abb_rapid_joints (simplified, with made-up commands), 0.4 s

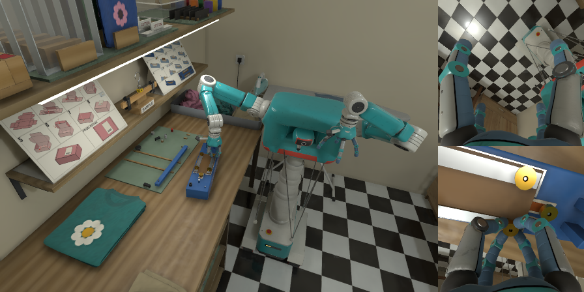R joints -33 109 29 127 -79 75 58, 300 -440 910, -1 -1 -100, -93 38 0, 15, tips 0 -15 123, 14 0 123, 0 14 123, -15 0 123. L joints 107 47 -52 94 -66 116 -11, 398 131 1165, 1 0 -100, 0 -100 0, 126, tips 0 73 123, 73 0 123, 0 -73 123, -73 0 123. Torso joints 381. Base. Camera 1363 -78 1773, -78 -24 -58, -32 95 4
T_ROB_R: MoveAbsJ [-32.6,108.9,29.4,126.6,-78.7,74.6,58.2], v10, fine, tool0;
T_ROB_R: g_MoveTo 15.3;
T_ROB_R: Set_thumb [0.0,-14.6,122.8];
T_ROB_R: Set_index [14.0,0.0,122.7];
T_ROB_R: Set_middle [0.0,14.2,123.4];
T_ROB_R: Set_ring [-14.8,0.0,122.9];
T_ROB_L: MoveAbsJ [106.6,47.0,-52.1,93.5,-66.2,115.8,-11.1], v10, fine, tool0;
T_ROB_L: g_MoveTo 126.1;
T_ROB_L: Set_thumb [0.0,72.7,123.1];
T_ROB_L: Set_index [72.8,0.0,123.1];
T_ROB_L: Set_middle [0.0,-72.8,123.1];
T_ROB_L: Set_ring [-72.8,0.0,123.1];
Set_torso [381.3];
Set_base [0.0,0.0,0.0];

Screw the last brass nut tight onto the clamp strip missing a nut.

T_ROB_R: MoveAbsJ [-31.0,108.4,28.2,126.9,-78.7,74.8,109.7], v20, fine, tool0;
T_ROB_R: g_MoveTo 0.6;
T_ROB_R: Set_thumb [0.0,1.0,114.3];
T_ROB_R: Set_index [-9.0,1.0,108.7];
T_ROB_R: Set_middle [-1.0,-11.9,107.3];
T_ROB_R: Set_ring [9.2,1.0,108.9];
T_ROB_L: MoveAbsJ [106.6,47.1,-52.1,93.6,-66.2,115.8,-11.1], v10, fine, tool0;
Set_base [-0.1,0.0,0.0];
